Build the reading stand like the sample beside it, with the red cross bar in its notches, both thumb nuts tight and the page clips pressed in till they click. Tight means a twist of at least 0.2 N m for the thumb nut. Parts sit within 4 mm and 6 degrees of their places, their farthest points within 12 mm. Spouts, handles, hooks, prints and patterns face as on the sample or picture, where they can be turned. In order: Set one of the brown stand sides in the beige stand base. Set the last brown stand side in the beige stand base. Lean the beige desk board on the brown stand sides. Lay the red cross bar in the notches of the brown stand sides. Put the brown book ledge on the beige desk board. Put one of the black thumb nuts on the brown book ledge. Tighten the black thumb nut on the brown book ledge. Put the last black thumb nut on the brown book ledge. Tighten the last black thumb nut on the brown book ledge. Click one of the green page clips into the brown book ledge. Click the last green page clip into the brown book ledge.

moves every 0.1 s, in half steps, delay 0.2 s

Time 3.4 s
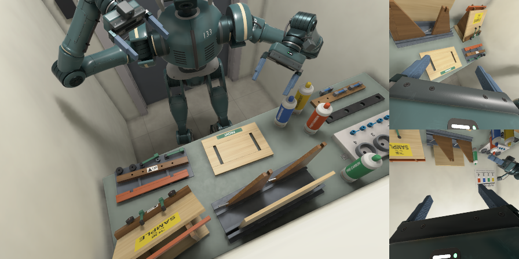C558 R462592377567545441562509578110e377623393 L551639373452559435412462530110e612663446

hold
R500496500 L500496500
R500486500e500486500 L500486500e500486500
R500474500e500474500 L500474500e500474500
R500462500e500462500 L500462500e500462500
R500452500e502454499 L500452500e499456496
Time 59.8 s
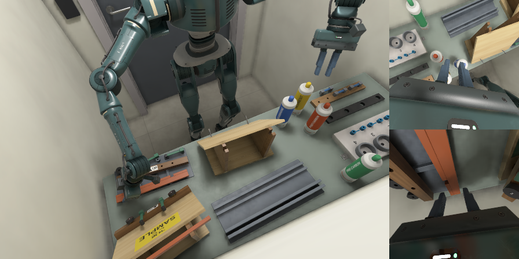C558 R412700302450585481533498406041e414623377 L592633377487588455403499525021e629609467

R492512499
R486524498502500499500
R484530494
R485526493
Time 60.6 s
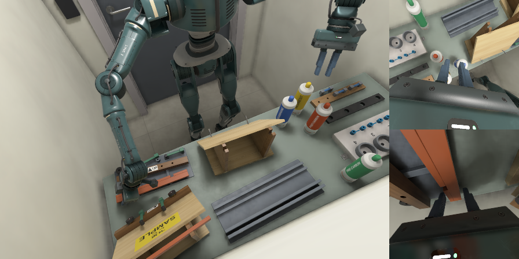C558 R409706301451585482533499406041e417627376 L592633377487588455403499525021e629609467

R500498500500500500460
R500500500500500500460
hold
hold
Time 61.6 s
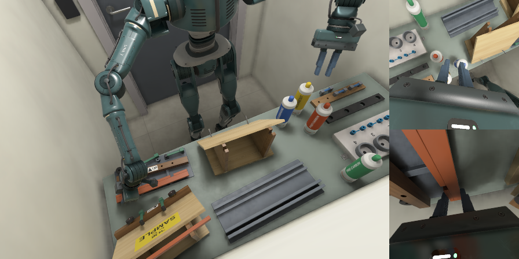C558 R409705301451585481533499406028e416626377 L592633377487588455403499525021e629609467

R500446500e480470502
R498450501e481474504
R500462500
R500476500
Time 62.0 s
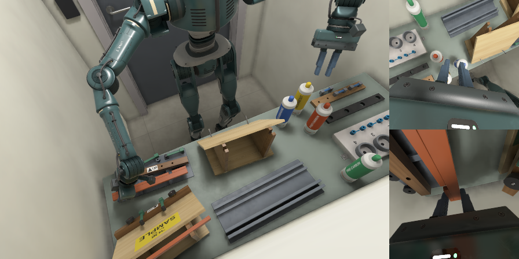C558 R409694301451585481533498406028e412620377 L592633377487588455403499525021e629609467

R500488500
hold
R500500500
hold
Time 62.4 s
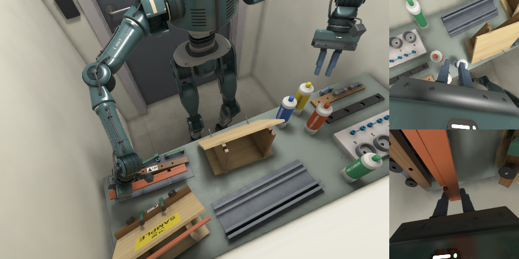C558 R409691301451585481533499406028e411618377 L592633377487588455403499525021e629609467

R501500502 L497500500500500500506
R506490505 L488498494
R512478511497498500500 L474498487
R528458519491494494500 L446496475502504506500
R544440528484490487500 L418494467505508514500
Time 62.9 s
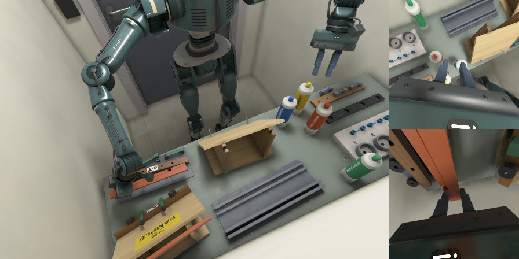C558 R410689302451585480534498406028e409617378 L590633376487588455403499525027e629609464

R560428534479486483500 L398492462509512523500
R569424535476484480500 L391492459512516528500
R577424534475482478500 L386492460513518532500
R580426534475482478500 L386490460513518532500
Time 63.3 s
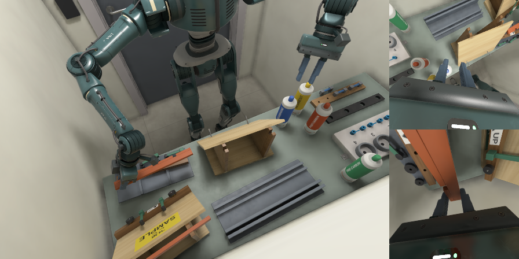C558 R420677308460585466540483410028e400612384 L573632369474588460406486531027e625610454

R585428531475482481500 L385488461511518534500
R591432529473482480500 L386488460511518534500
R594436527473482480500 L388488462513518532500
R596438526473482480500 L389486463512518531500
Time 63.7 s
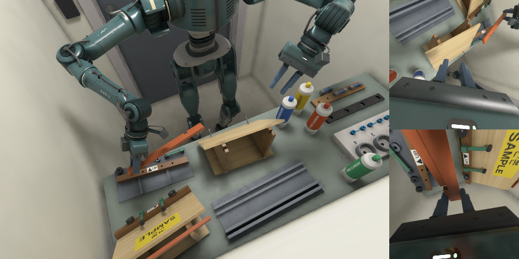C558 R439659316481581444548458423028e391608392 L546629359446580475419459541027e611613434

R599440523475482478500e507490493 L389482463512516531500
R604444520475480478500e514492485 L396484463511516529500
R605446517475480481500e519496479 L415490469508510521500
R606450516475482481500e525502473 L438498478504506512500
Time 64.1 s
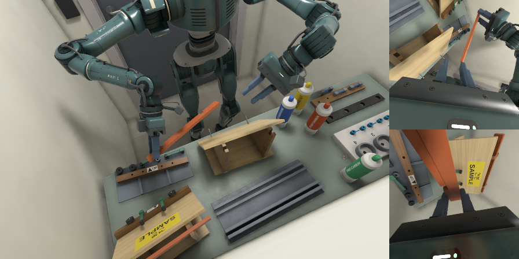C558 R460646321500570429549438439028e391607391 L523626352427568490436438546027e594615420

R600454513480486485500e536498465 L459504487
R591462512488490489500 L475510496500500503500
R566474507 L489510498
R541484503
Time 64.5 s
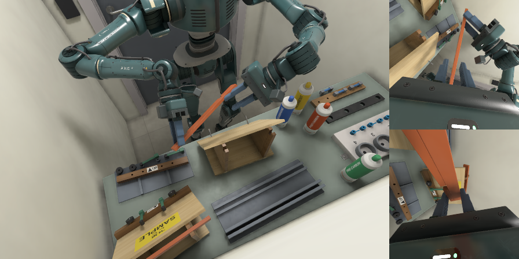C558 R480637324515559420547425454028e399607384 L513627349423564494441434546027e586616416

R518494502
L498500501
hold
hold
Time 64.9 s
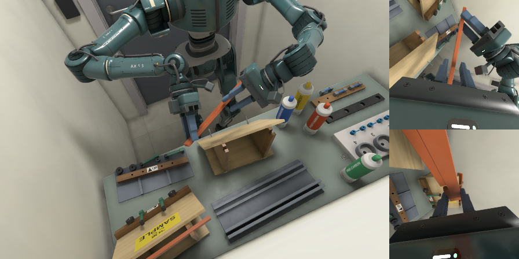C558 R486635325516558420547424454028e403606381 L513628349423564493441434546027e586617416

hold
hold
R499500498
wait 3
L492508499
L481516497
L468524496
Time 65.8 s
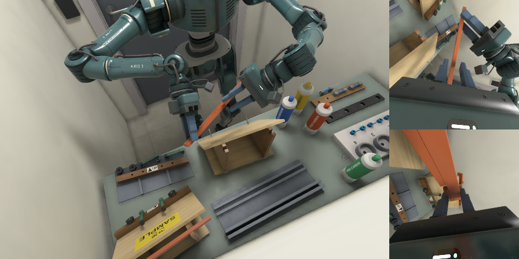C558 R486635324516558420547425454028e403606381 L513628349423564493441434546027e586617416

L463528496
L467526499
L476518497
L487510499
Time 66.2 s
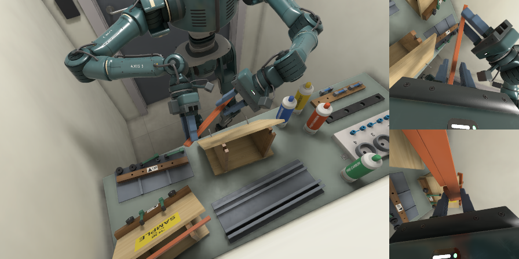C558 R486635324516558420547425454028e403606381 L506633348423564494441434546027e582619415

hold
hold
L500500500500500500472
hold
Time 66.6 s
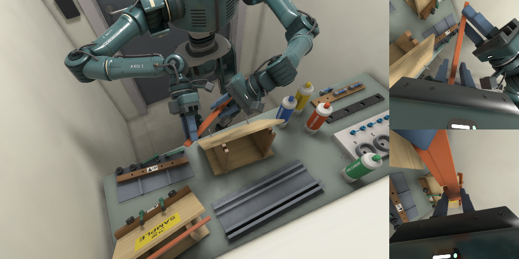C558 R486635324516558420547425454028e403606381 L504635348423564493441434546027e581620415

L500500500
hold
hold
hold
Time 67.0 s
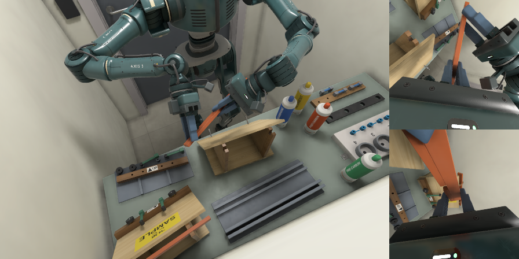C558 R486635324516558420547425454028e403606381 L504635348423564493441434546009e581620415

hold
hold
R500502500500500500513
hold
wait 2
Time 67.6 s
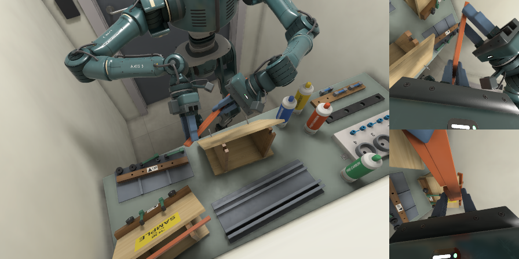C558 R486635324516558420547425454041e403606381 L504635348423564493441434546009e581620415

R499496506
R497488517
R494480526
R491478533
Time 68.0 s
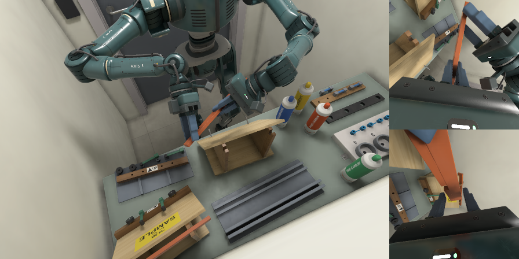C558 R486634326516558420547425454041e403606381 L504635348423564493441434546009e581620415

R481488533501502502496 L503500498499502498500
R462510529506506505500 L511504495496504498500
R442536526514512510500 L518508490489506495500
R428554523522516514500 L522514487480508492500
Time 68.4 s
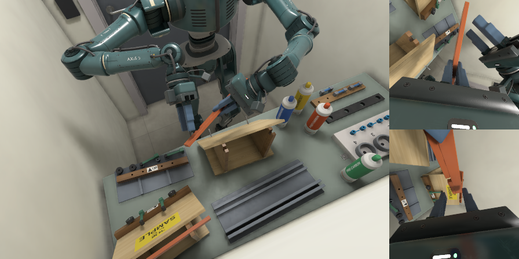C558 R481632332514560421548426452037e399605384 L505635347424564494441435548009e581619415

R428566519527520518500 L526516484475512488500
R430576512528522519500 L529518485471516486500
R438584502528522519500 L532520483470518485500
R447588493528522519500 L529522482470518485500
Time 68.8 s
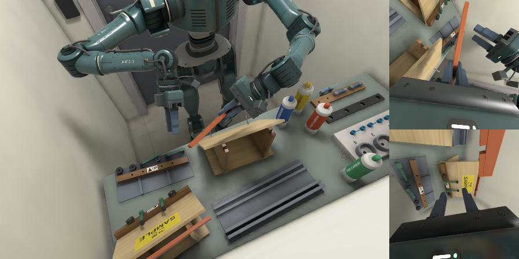C558 R467645336496573432548441434037e395607387 L510638344428568489441449563009e583619415

R458588488528522519500e527514479 L529520482471518483500
R462588485528522519500e535516473 L530520484470518482500
R467590484528520519500e537516472 L532520483470518482500
R467590484527520520500e539524472 L532522483473518482500
